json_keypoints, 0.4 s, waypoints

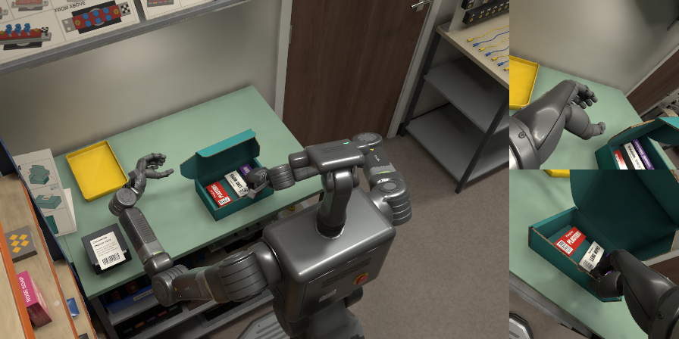R 412 -36 917, 2 0 -100, 99 15 2, 0, tips 16 41 124, 22 53 126, 5 52 124, -13 50 122, -28 50 109. L 599 203 1007, 5 -94 -34, -100 -4 -4, 45, tips 15 -17 124, 21 -77 125, 4 -76 125, -13 -77 121, -27 -80 110. Base. Camera -487 487 2360, 54 -31 -78, -48 -88 2
{"right": {"points": [409.2, -35.9, 1037.4, 401.9, -37.3, 917.2, 421.6, -34.2, 917.6], "thumb": [16.3, 41.2, 124.0], "index": [21.8, 53.2, 126.1], "middle": [4.9, 52.0, 124.0], "ring": [-13.2, 50.0, 122.3], "little": [-28.0, 50.2, 109.4]}, "left": {"points": [593.1, 315.7, 1047.8, 566.9, 201.8, 1005.5, 631.7, 204.4, 1007.9], "thumb": [15.3, -16.9, 124.2], "index": [20.8, -77.0, 125.4], "middle": [3.9, -76.4, 125.0], "ring": [-12.5, -77.2, 121.4], "little": [-27.5, -79.7, 109.6]}, "base": [0.0, 0.0, 0.000]}

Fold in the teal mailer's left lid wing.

{"right": {"points": [409.5, -37.6, 1038.3, 402.2, -39.0, 918.2, 421.9, -36.0, 918.6], "thumb": [21.6, 82.1, 99.3], "index": [18.4, 27.0, 112.1], "middle": [5.2, 43.2, 119.1], "ring": [-11.1, 42.0, 118.4], "little": [-27.9, 50.3, 109.4]}, "left": {"points": [593.0, 314.7, 1047.3, 567.0, 200.9, 1004.9, 631.4, 203.5, 1007.3], "thumb": [15.4, -17.3, 124.2], "index": [20.8, -77.2, 125.4], "middle": [3.9, -76.6, 125.0], "little": [-27.4, -79.8, 109.6]}, "base": [0.1, 0.0, 0.000]}
